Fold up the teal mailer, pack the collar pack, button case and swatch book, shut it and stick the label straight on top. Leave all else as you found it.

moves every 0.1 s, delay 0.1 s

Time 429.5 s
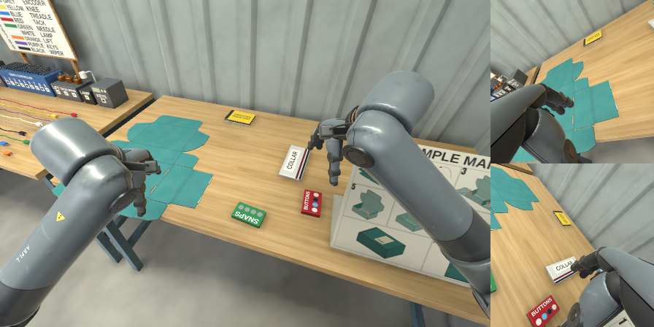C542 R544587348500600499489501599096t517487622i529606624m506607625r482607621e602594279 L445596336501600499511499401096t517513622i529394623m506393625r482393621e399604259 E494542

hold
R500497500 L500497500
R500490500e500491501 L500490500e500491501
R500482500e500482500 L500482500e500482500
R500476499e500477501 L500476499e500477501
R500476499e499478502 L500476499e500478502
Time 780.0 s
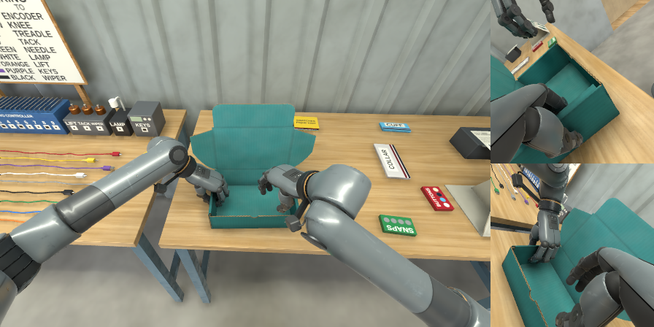C546 R516618334490598515446482582042t517518623i526576625m506576625r485576621e599608254 L474647352500600500400500503006t518459623i525437624m506437623r486438621e402592282 E500546

Rt506503501i500505500m500501500
Rt530517498i502524498m500512502r499506501
Rt549539485i505545489m500542499r498518501
Rt545557468i505550479m500562487r495549491
Rt517563457i504537478m500557477r495553482
Rt488550464i503522483m500529483r496538481
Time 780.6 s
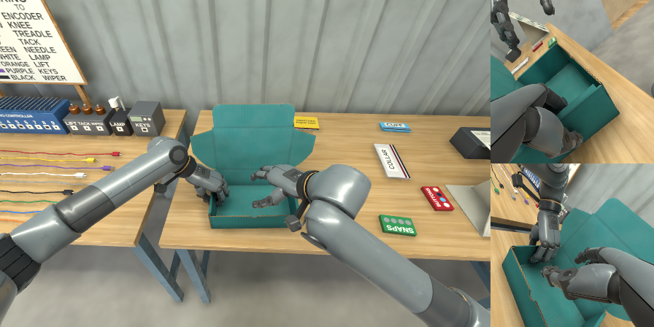C546 R516618334490598515446482582047t574564602i531627611m506630620r482612619e599608255 L474647352500600500400500503006t518459623i525437624m506437623r486438621e402592282 E500546

Rt486525482i501508492m500510491r498516488 Lt504476490i499518493m500511495
Rt491507496i500497503m500503497r499509492
Rt498492507i497473521m500482511r501495504
Rt492478512i494441528m500429515r505449518
Rt482465511i492423519m500402482r508410496
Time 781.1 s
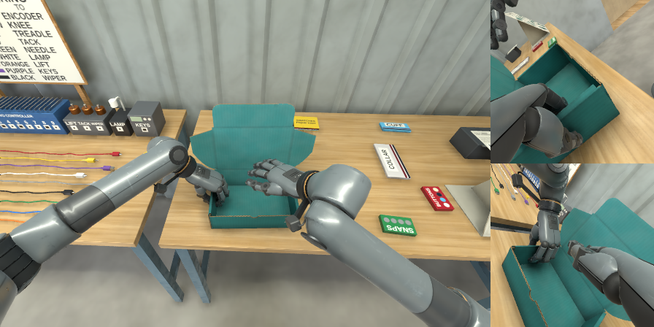C546 R516618334490598515446482582018t560596580i531624614m506635615r479634606e599608255 L474647352500600500400500503006t517459624i525437624m506437623r486438621e402592282 E500546

Rt469457501i494433502m500424455r507417458
Rt472465497i497463495m500468457r503456449
Rt483480494i499484495r500490470
Rt490492496i500503501m500499494
Rt491495496i501509504m500500498r500500497
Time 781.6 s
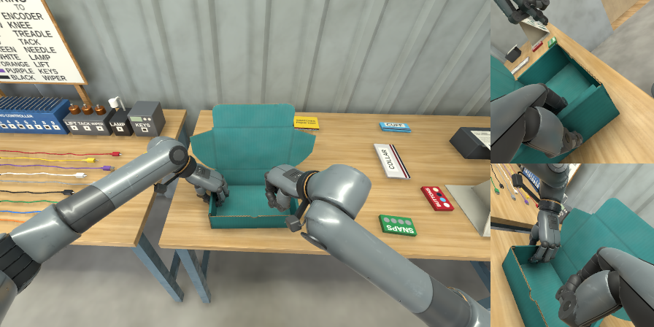C546 R516618334490598515446482582000t535549587i523537619m506544576r487540569e599608255 L474647352500600500400500503006t517459624i525437624m506437623r486438621e402592282 E500546

R487502502502504501500t492496495
R467506505506510502500
R453508506508513503500t492496495i501510505
R448508506509514504500
R449508506510514504500t493496495i501509504e453518507
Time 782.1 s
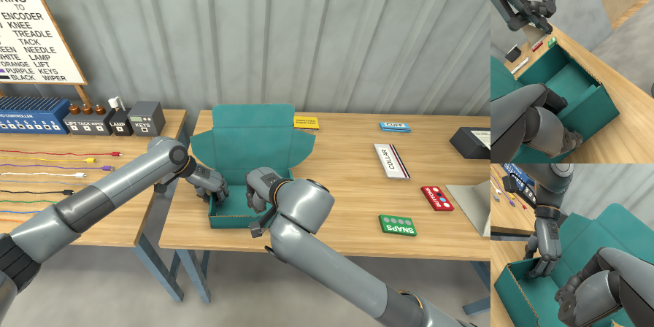C546 R502620337490596524459474587000t535547586i523538620m506544575r487540567e588614257 L474647352500600500400500503006t517459624i525437624m506437623r486438621e402592282 E500546

R450508506510514504500t493496496e453513507
R454510505509513504500t493496495e457509505
R460512504508511503500t493495496i501510505e466504506
R474516502505506502500t493495495e482501506
R489519501502502501500t494495495e497500502
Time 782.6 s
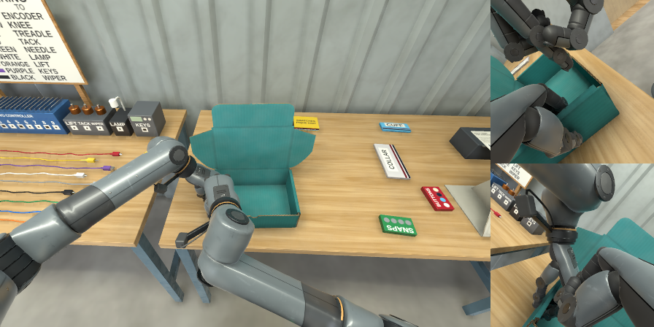C546 R478625340492591542482458589000t535545585i523535619m506544575r487540567e564621261 L474647352500600500400500503006t517459624i525437624m506437623r486438621e402592282 E500546

R498515501i501511505 L499503500
R501507501i501512505
Rt495499496
Rt499498498i500505502
R500500500t499499498
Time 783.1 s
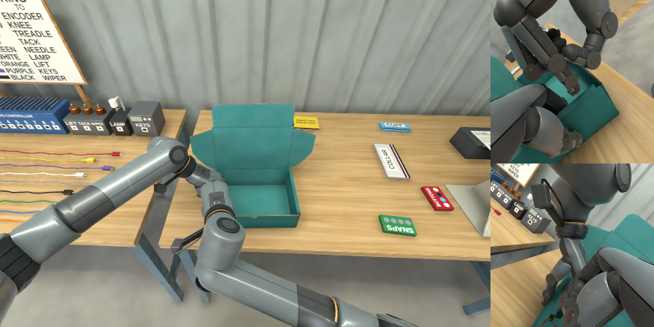C546 R476630340492590542483457589000t529541582i523545623m506544575r487540567e563621261 L474647352500600500400500503005t517459624i525437624m506437623r486438621e402592282 E500546

Ri500505502
Rt499500498i500502501
R500500501t499501498i500499500
Rt498501498
Rt498502498
Rt498502498
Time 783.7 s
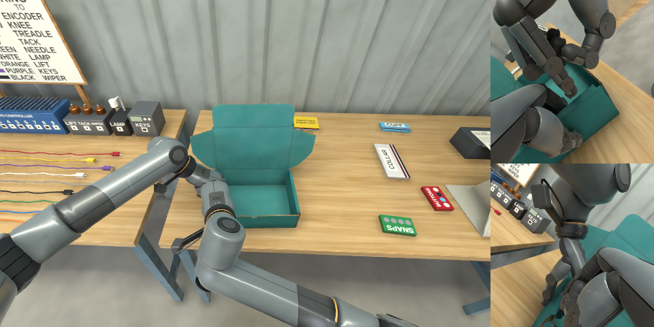C546 R476630340492590542483457589000t528541581i524549624m506544575r487540567e563621261 L474647352500600500400500503005t517459624i525437624m506437623r486438621e402592282 E500546

Rt498502499
Rt498501499i500499500
R499504500
R499507499t499501500
R499508499i500499500
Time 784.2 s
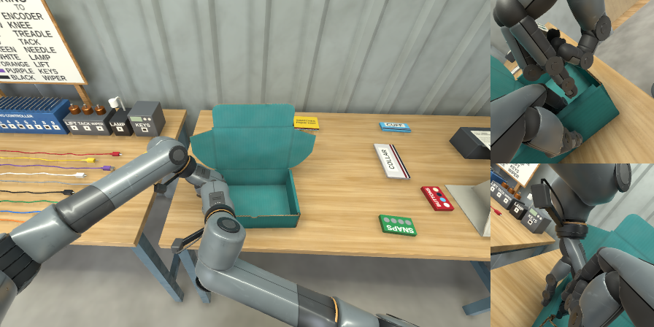C546 R476631340492590542483457589000t524543581i524548624m506544575r487540567e563621261 L474647352500600500400500503005t517459624i525437624m506437623r486438621e402592282 E500546

R500507500
hold
hold
R500506501
R500509501
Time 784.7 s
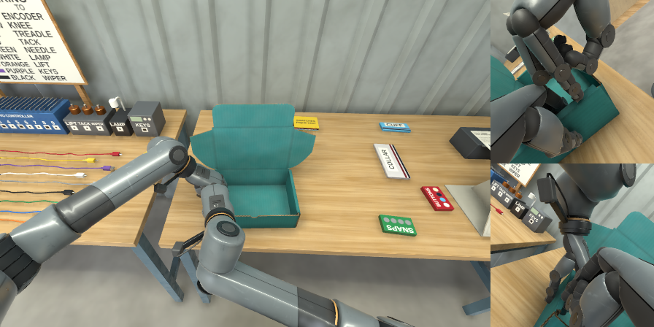C546 R476633340491590543483456588000t524544581i524548624m506544575r487540567e564621260 L474647352500600500400500503005t517459624i525437624m506437623r486438621e402592282 E500546

R500512501i500498499
R501514501
R501515501
hold
Ri500496499 Li499517493m500510494
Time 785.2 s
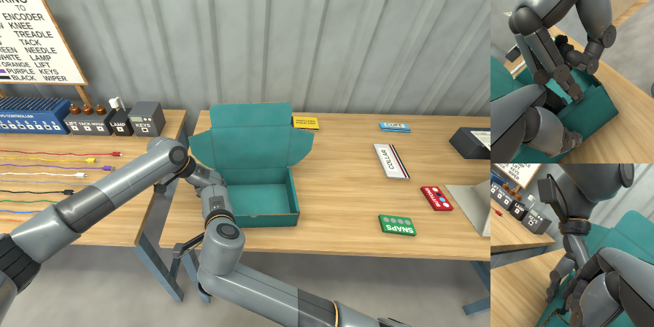C546 R476633340490589544484455588000t524544581i524550624m506544575r487540567e564621260 L473647353499600501400499503003t517458623i525438623m506438623r486439620e402592282 E500546

hold
Ri500495498
hold
Ri500494498 Lt504482493i499513495m500507496r500502499
Ri500496499 Lt501494498i500504499m500503499r500501500
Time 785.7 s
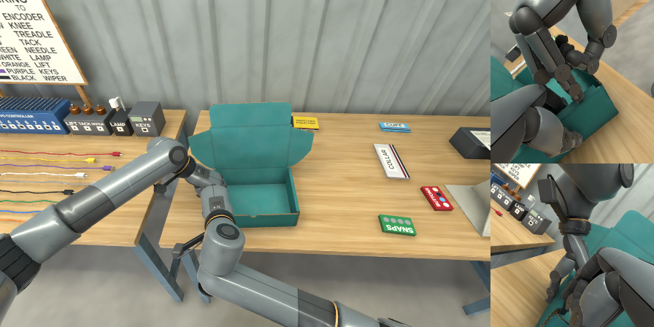C546 R476633340490589544484455588000t524544581i524549625m506544575r487540567e564621260 L474647353499600501400499503003t517458623i525438623m506439622r486439620e401592282 E500546

Ri500495498 L500502501t500501500i500499500m500499500r500499500
Ri499494498 Lt500501500i500499500m500499500r500499500
Lt500501500i500498500m500498500r500498500
R501513502 Lt500501500i500498500m500498500r500497500
Ri499494498 Lt500503500i500496500m500496500r500496500
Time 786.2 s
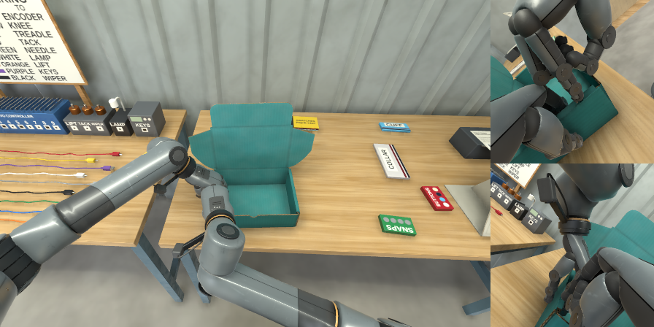C546 R476633340491589544484455588000t524544581i524548624m506544575r487540567e564621260 L474647352499600500400499503009t517461624i525436624m506436623r486437620e401592282 E500546

Lt501503499i500497500m500497500r500498500
Ri499494497 Li500499500m500499500r500501500
Lt500506500m500501501r500501500
R500513501i500495498 Lt499507500
R500515501i500496499 Li500502501m500502502r500499500
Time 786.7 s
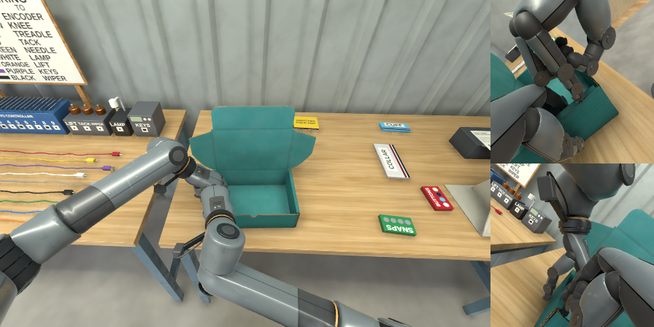C546 R476634340491589544484455588000t524543581i523547624m506544575r487540567e564621260 L474647352500600500400500503017t517467623i525433624m506434623r486436620e401592282 E500546

Lm500501501
Ri500495498 Lt500502500
Ri499493497
hold
R501513502 Lt500503500i500497500m500496500r500497501
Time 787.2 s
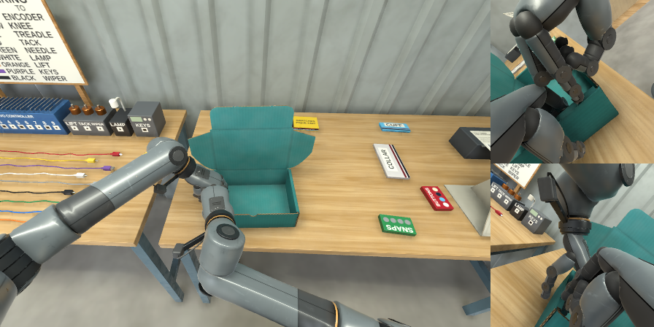C546 R476634340490589544484455588000t524544581i524548624m506544575r487540567e564621260 L474647352500600501400500503020t517472623i525435625m506435624r486435620e401592282 E500546

R501503502i499492497 Lt500509500i501491500m500491500r499491501
R501490501 Lt500510500i501490500m500490500r499490500
R506478501498499499500e502497507
R514471500498497499500i500498499
R530477501495492498500i500501500
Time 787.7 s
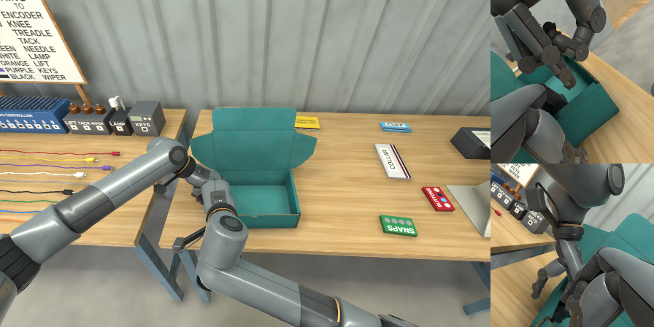C546 R478627339491591542482457589000t524543581i523545623m506544575r487540567e564621260 L474648352500600500400500503040t516481623i526425625m506425624r485425621e402592281 E500546

R543485502493488497500i500501501
R548488503492487497500i500502501
R549488503492487496500i500501500e548481501 L501499501
R549489502492487496500i500499500e549476501 L503495505500498500500
R549489502492487496500i500499500 L505489508500496500500
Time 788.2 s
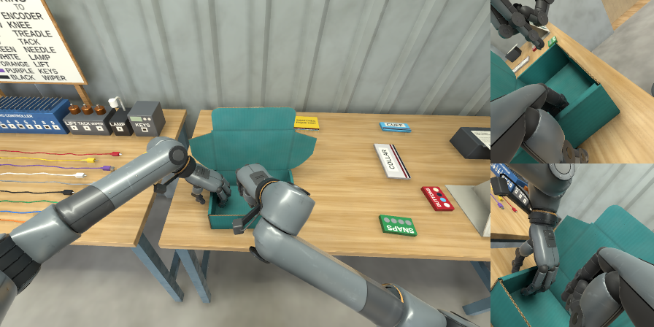C546 R504619341489596526458472586000t524544581i523547624m506544575r487540567e590612261 L474647353500600500400500502041t516482623i526425625m506425624r485424621e402592282 E500546

R548489502492487497500 L504480507500496499500
R545489502492487497500 L502471504500498497500
R527493500494492498500 L497468500500500496500
R508497500 L493470497500500495500
R500500500 L484478493500500493500
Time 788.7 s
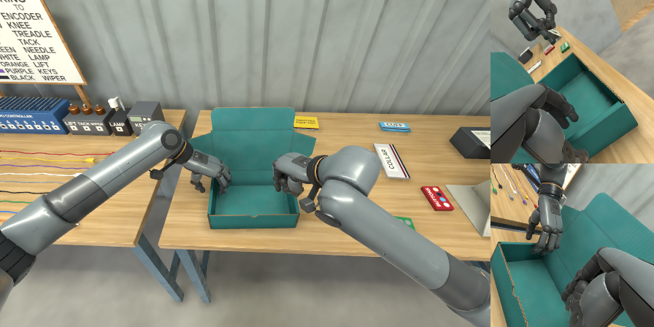C546 R521615341490599514442483580000t524544581i524548624m506544575r487540567e604601259 L474634355504600500400504498041t516482623i526425625m506425624r485424621e400589283 E500546

L478488491500500492500
L485495494500500494500
hold
hold
L501501500
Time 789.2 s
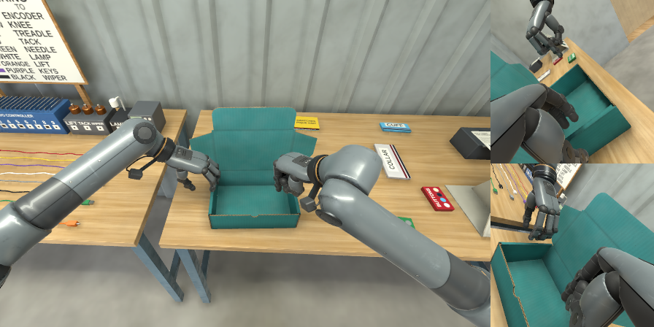C546 R522615341490599513443483580000t524544581i524548624m506544575r487540567e605601259 L469629352514599501401514498041t516482623i526425625m506425624r485424621e395588277 E500546

hold
hold
L499500499
R500500499 L500500498
hold
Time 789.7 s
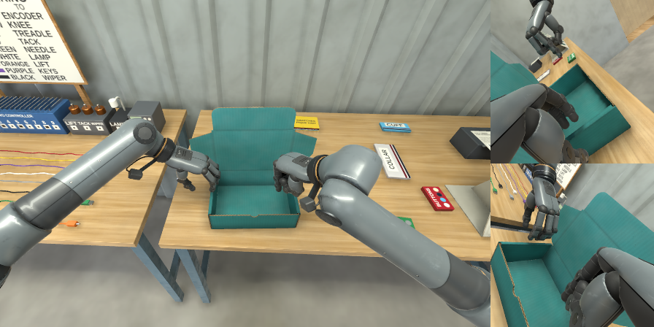C546 R522615341490599513443483580000t524544581i524548624m506544575r487540567e605601259 L469629352513599501401513498041t516482623i526425625m506425624r485424621e395588277 E500546

hold
hold
L499505500
L499510499
L500512499
L500511499
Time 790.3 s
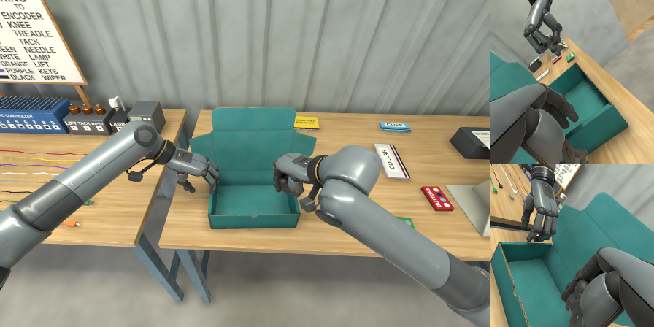C546 R522615341490599513443483580000t524544581i524548624m506544575r487540567e605601259 L468631351513599501401513498041t516482623i526425625m506425624r485424621e395589276 E500546

L500509499
L499508500
L499509500m500499501
L499512500
R499501502 L498515500
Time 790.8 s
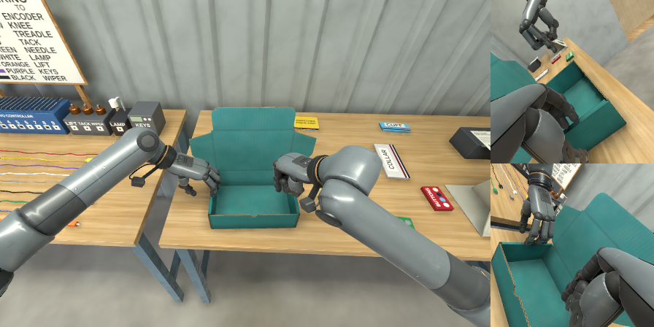C546 R522615341490599514443483580000t524544581i524548624m506544575r487540567e605601260 L469634352514599502401514498041t516482623i526425625m506425623r485424621e395590276 E500546

L497517500m500498503
hold
Lm500498504
hold
Lm500497505
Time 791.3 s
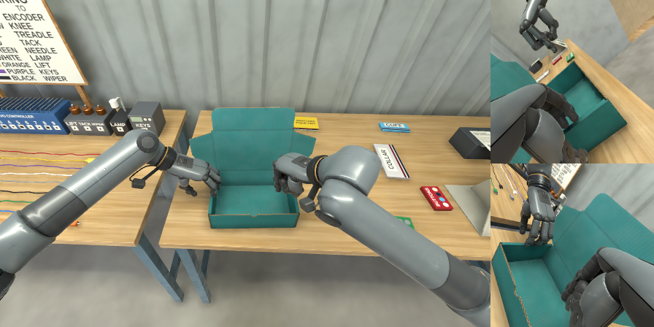C546 R521615341490599514443483580000t524544581i524548624m506544575r487540567e605601260 L469635352516599503401516498041t516482623i526425625m506425622r485424621e395591276 E500546

hold
hold
Lm500502499
Lm500502498
L501500499
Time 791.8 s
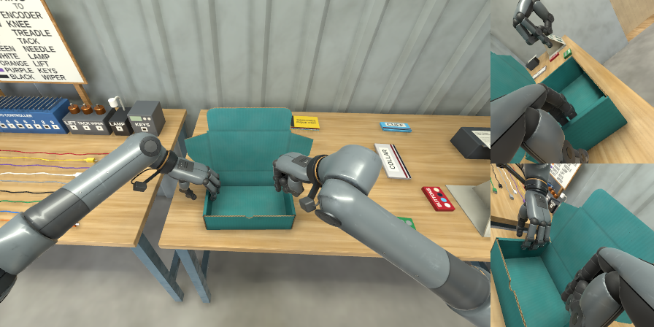C546 R522615341490599513443483580000t524544581i524548624m506544575r487540567e605601259 L468638351514599501401514498042t516482623i526424625m506423626r485424621e396591275 E500546

hold
L500495501
L500486500
L500481499
L500483499
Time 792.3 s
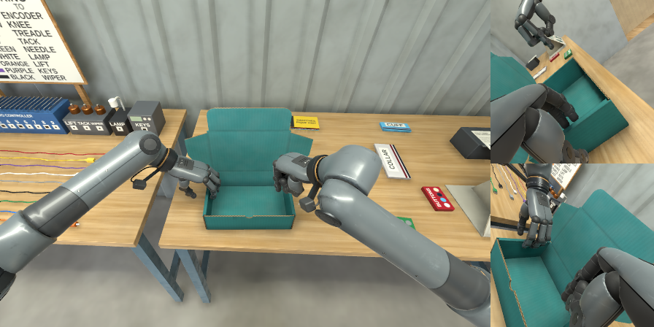C546 R522615341490599513443483580000t524544581i524548624m506544575r487540567e605601259 L468636351513599501401513498042t516482623i526424625m506424625r485424621e395590275 E500546

L500491500
hold
L500500500
hold
hold
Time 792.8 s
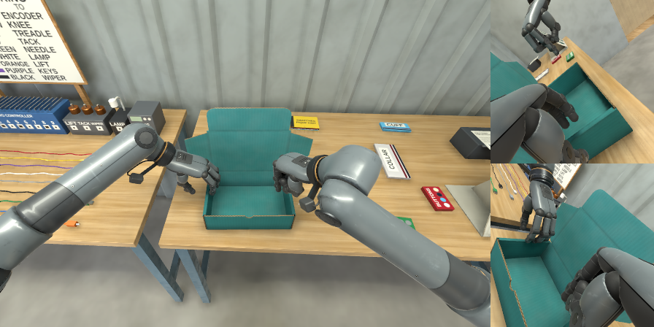C546 R522615341490599513443483580000t524544581i524548624m506544575r487540567e605601259 L468631351513599501401513498042t516482623i526424625m506424625r485424621e395589276 E500546

hold
hold
L500500501
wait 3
Rt500501503i500503501m500500501
Rt498498518i502519504m500502513r500499505
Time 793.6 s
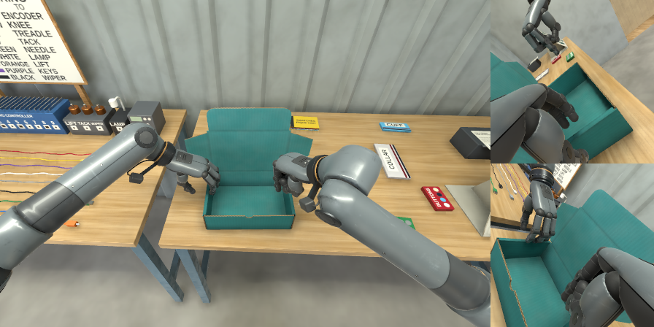C546 R522615341490599513443483580000t524544581i524548624m506544575r487540567e605601259 L468631351513599501401513498042t516482623i526424625m506424625r485424621e395589276 E500546

Rt496479538i504540504m500516535r500503528
Rt494455538i505549499m500545545r498531551
Rt495448521i504536497m500553533r496559546
Rt498465505i502522495m500544514r495556523
Rt499483498m500523501
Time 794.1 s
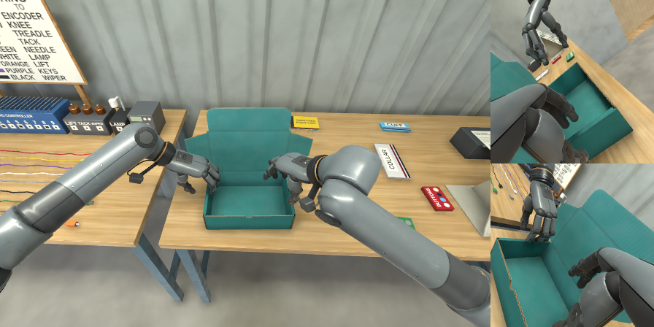C546 R522615341490599513443483580080t517498624i528598626m506591625r484581623e605601259 L468631351513599501401513498042t516482623i526424625m506424625r485424621e395589276 E500546

Rt500493498m500511499r499515498
Rr499509499
Rm500502500
Ri500502499
hold
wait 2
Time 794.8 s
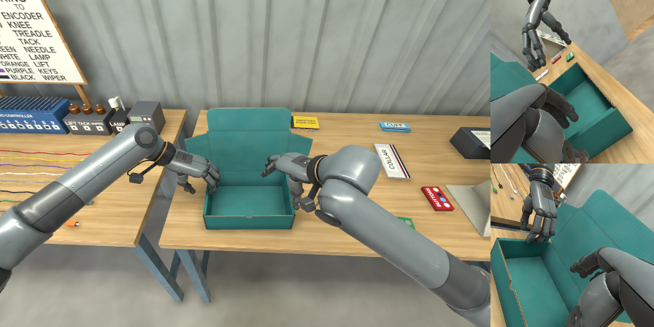C546 R522615341490599513443483580096t517487621i529602625m506607625r482607621e605601259 L468631351513599501401513498042t516482623i526424625m506424625r485424621e395589276 E500546

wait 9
R512491506502492501500t500510502i500499500m500497500r500497500 L511499504499500507500
R523481512504485503500t500516502i499494500m500491500r501492500 L520500507499501513500
R524475516505483504500t500518502i499490500m500488500r501489500 L518513507500501514500
R517473516505486505500t500514500m500488500r501489500 L510529504500500512500
R505473514505498504500t500513500i499492499m500488500r501489500 L504537501500500510500
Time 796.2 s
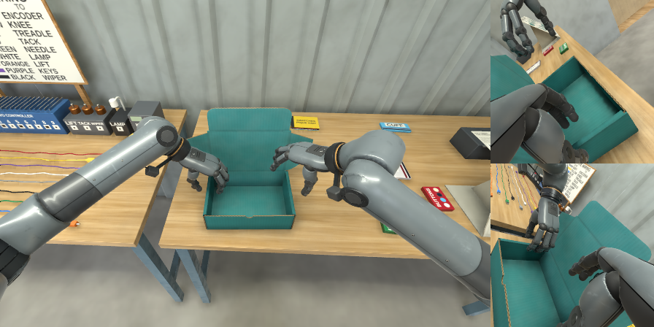C546 R528608345484597516430478568079t517501624i528594626m506599625r483599621e611593259 L473634354499600500400499499042t516482623i526424625m506424625r485424621e399588283 E500546

R495475511504511503500i499491499m500488500r501489500 L500537500501500509500
R489475510504518502500t500509500i499490500m500488500r501489500 L499529499
R487474510504519502500i499489500m500488500r501489500 L500518499
R485473511504518502500t500508499i500498500m500500499r500495500 L501513500500500501500
R483473512504518502500t499499500i500499500m500499500 L500512500
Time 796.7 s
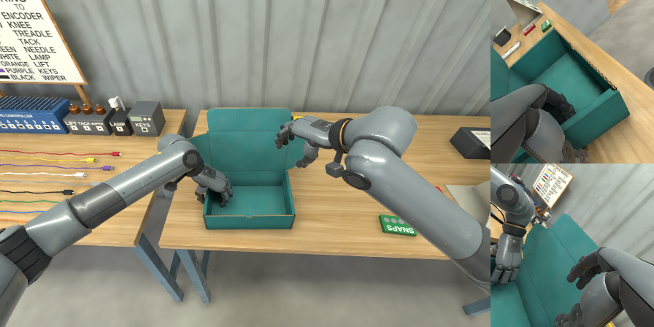C546 R527594353483595526444468577047t517517624i527580625m506580625r484581621e608594265 L474650354486599500401486499042t516482623i526424625m506424625r485424621e405591285 E500546

R482474512504518503500t500501500i500497500m500498500r500497500 L499509500
R481475514504518503500t501511499i499490499m500493500
R480477517503517502500t500499500i500498500m500497500 Li500497501m500498500
R477478520503517501500t500497500i500501500 L497508500500500501500i500496501
R470479526503516501500
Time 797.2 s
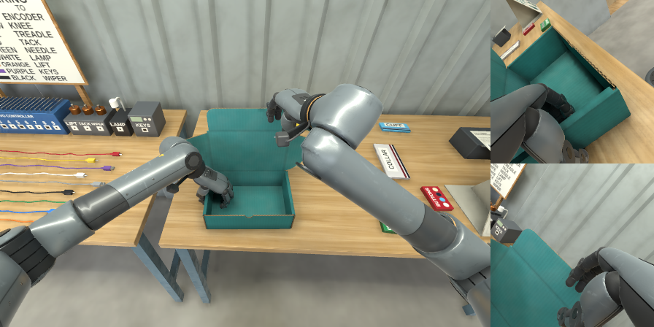C546 R517580360489592538474461588033t518524623i526572624m506575624r485577621e594595283 L475651354487599500401487499039t516482623i526427624m506426624r485424621e406592286 E500546

R464481531503514500500 Li500495501m500498500
R464488531502512500500 Li500494502m500498501
R468497528500510500500 Lm500498501
R481510518497506500500 Li501494502
R493522509495502500500 Li501493501
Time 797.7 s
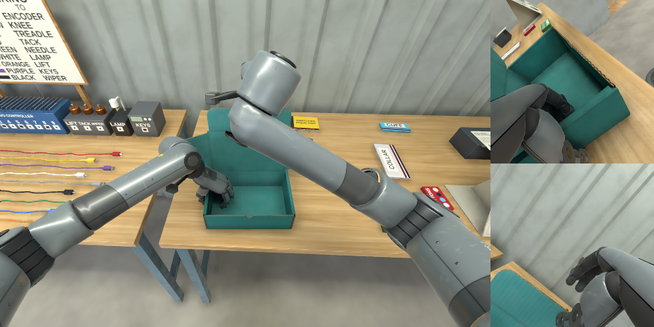C546 R500571375499591542497458590041t517518623i526575625m506576624r485576621e572587302 L475651354487599500401487499041t516482623i526426625m506424625r485424621e406592286 E500546

R500528504494500500500
R501526503495499500500
R500517502497499500500 Li501492501
hold
hold
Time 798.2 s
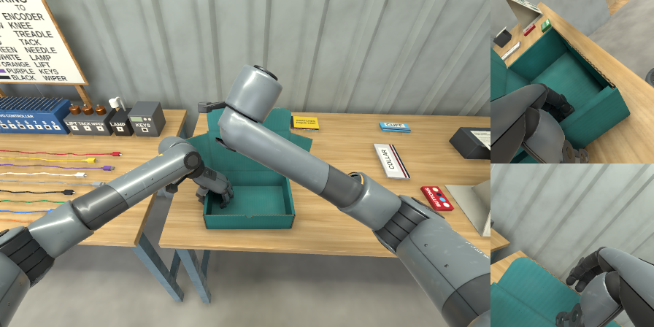C546 R498582376500594535499465594041t517518623i526575625m506576624r485576621e569590300 L475651354487599500401487499041t516482623i526426625m506424625r485424621e405592286 E500546

Li501491501m500500501
R501501502 Lm500501500
hold
R501502503 Li501490501
R501502505
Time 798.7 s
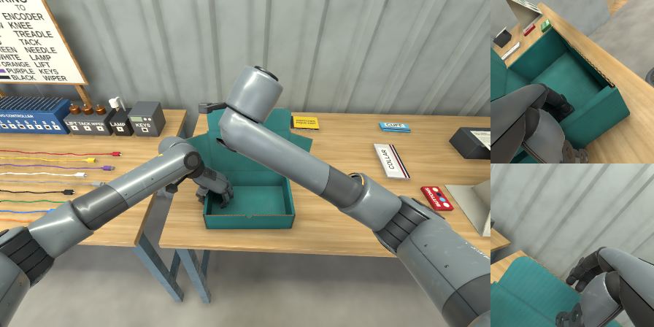C546 R498582376500594535499465594041t517518623i526575625m506576624r485576621e570590300 L475651354487599500401487499041t516482623i526426625m506424625r485424621e405592286 E500546

hold
Li501490501
hold
Li501489501
Rt500502500i500498500m500498500r500497500
Rt500504500i500495500m500495500r501494499
hold
Rt500504500i500495500m500495500r500494500 Li501488500
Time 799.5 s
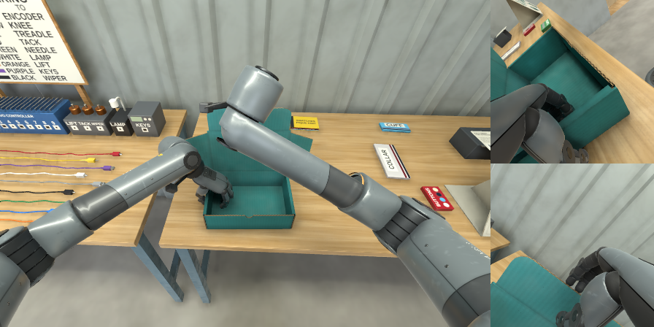C546 R499583377500594535499465594037t517520623i526573625m506574624r485573621e570590300 L475651354487599500401487499041t516482623i526425625m506424625r485424621e406592286 E500546

Ri500495500m500495500r500496500
Rt500503500i500495500m500495500r500495500
Rt500503500i500495500m500495500r500495500
Rt499504500i500495500m500495500r500495500
Ri500495500m500495500r500495500
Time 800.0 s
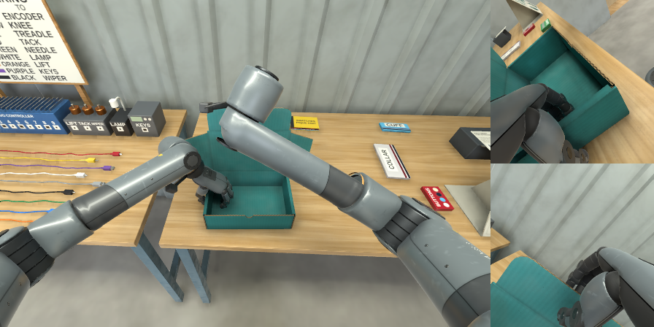C546 R499583377500594535499465594025t517525623i525566625m506566624r486565621e570590300 L474651354487599500401487499042t516482623i526425624m506424624r485424621e406592286 E500546

Rt500504500i500495500m500495500r500495500 Li501488501
Rt500504500i500495500m500495500r500495500
Rt500504500i499495500m500495500r500495500
Rt500504500i499495500m500495500r500495500 Li501488502
Rt500504500i499494500m500495500r500495500
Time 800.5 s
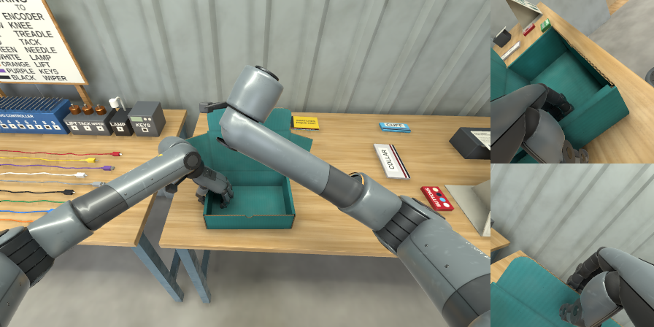C546 R499583377500594535499465594011t517530623i524558625m506558625r486558621e570590300 L474651354487599500401487499042t516482623i526425624m506424624r485424621e406592286 E500546

Rt500504500i500495500m500495500r500495500
R501502502t500505500 L500509500
Rt500501500m500499500r500499500
Rt501510496i499493497m500498498r500497499
Rt502521492i499486494m500495497r500496498
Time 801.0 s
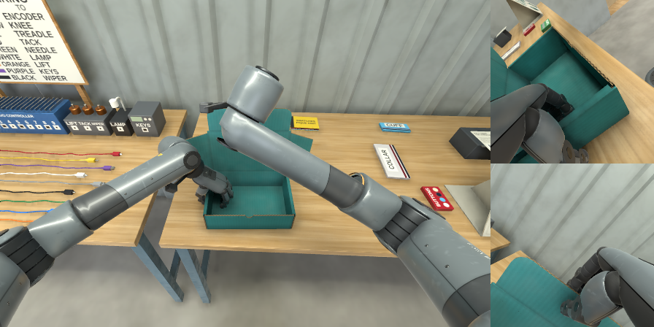C546 R499583377500594535498465594002t517534624i524552625m506552625r487553622e570590300 L474651355487599500401487499042t516482623i526425625m506424625r485424621e406592286 E500546

Rt504530487i499483492m500492496r500494498
Rt504528487
Rt504528487i499483492m500492496r500495498
Rr500494497
Li501487500
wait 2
R501502500506501500500e507502497
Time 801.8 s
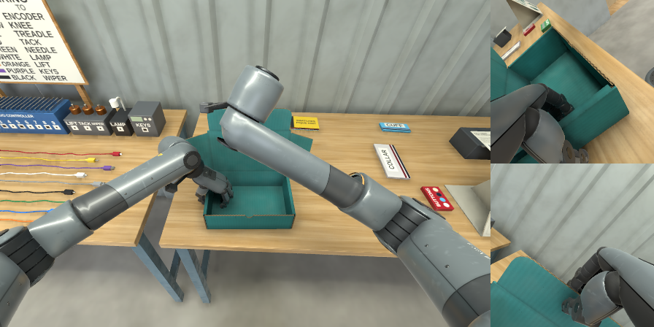C546 R499583377500594535498465594000t517537623i524550624m506551624r487552621e570590300 L474651355487599500401487499042t516482623i526424625m506424625r485424621e406592286 E500546

R501503498513501500500
R501504496517501501500
R501505496517500501500 Li501488501
R501506495517500500500
R501507494517500500500
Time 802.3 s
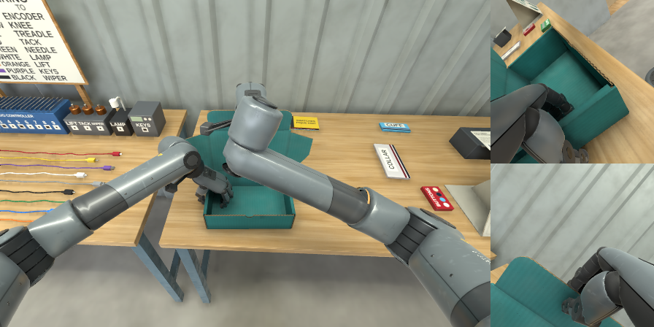C546 R499583375500584554499446584000t516536623i524550624m506551624r487552621e575593296 L474651355487599500401487499042t516482623i526424624m506424625r485424621e406592286 E500546

R501508492517500500500
R501510490518501500500e513508487
R501514488518501500500
R501518487517500500500
R501523488516500500500
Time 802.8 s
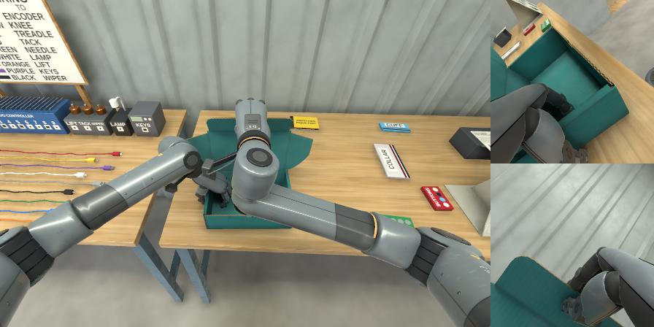C546 R499585369500563578499422563000t516537622i524550624m506551624r487552621e582598289 L474651355487599500401487499042t516482623i526424624m506424625r485424621e406592286 E500546

R500528490515500500500
R500532495513500500500
R500532500511500500500 Li501489501
R500523502506500500500
R500513503
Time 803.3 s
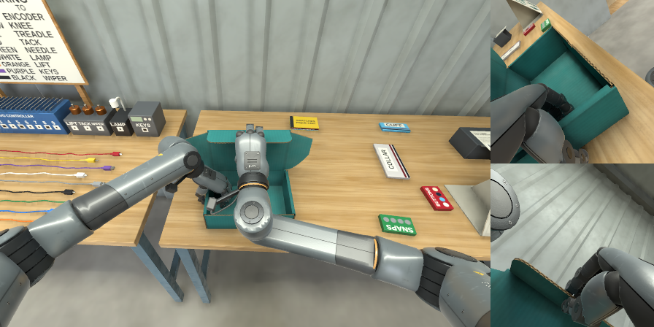C546 R499594364500538592499408538000t516536623i524550624m506551623r487550620e585602283 L474651355487599501401487499042t516482623i526424625m506424625r485424621e406592286 E500546

hold
R500508504498500500500
Rr500497499
hold
Rt504523491i499486493m500494497r500498499
